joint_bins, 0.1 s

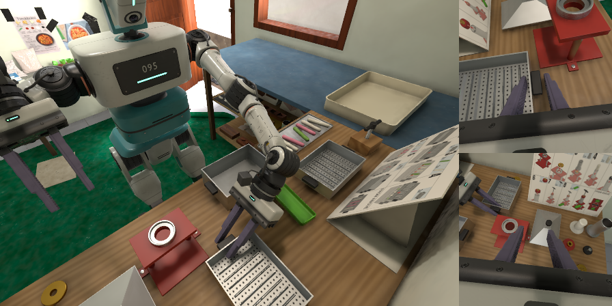R joints 62 72 -22 131 -100 97 42, 449 -315 271, 66 7 -74, 10 -99 0, 52. L joints 74 -6 -57 26 -88 74 -71, 616 -99 34, -3 -67 -74, -100 4 0, 37. Torso joints 267. Base. Camera 837 -248 600, -58 45 -68, 64 77 -3

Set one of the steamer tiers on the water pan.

128 128 128 128 128 128 128 103 128 128 128 128 128 128 128 1 128 128 128 128
